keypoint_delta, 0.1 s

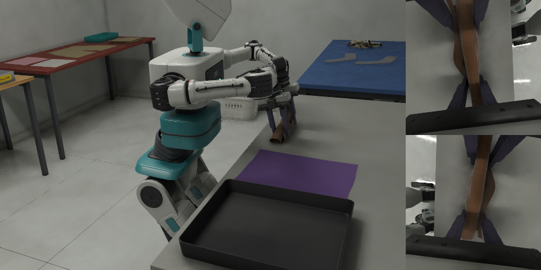R 294 641 1546, 21 97 -9, 88 -23 -41, 40. L 355 641 1674, 21 97 -10, -88 23 41, 30. Base. Camera 661, -2 38 93, 100 4 0

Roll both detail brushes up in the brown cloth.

R501501500509497495479507509 L502501500502498499485505507 B500500500
